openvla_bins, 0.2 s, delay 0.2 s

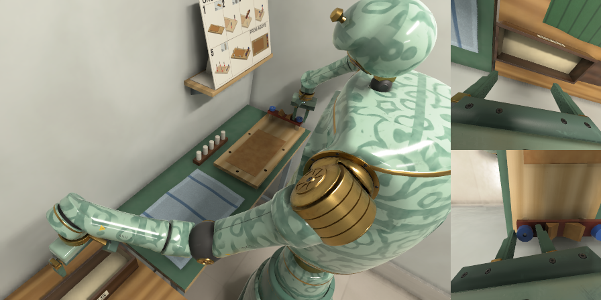R 363 -156 1395, -6 74 67, -92 -29 25, 41. L -367 262 728, -28 62 73, -49 56 -66, 110. Base. Camera 882, 6 -74 -67

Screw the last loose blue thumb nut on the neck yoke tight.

128 128 128 133 66 71 94 128 128 128 128 128 128 255 128 128 128
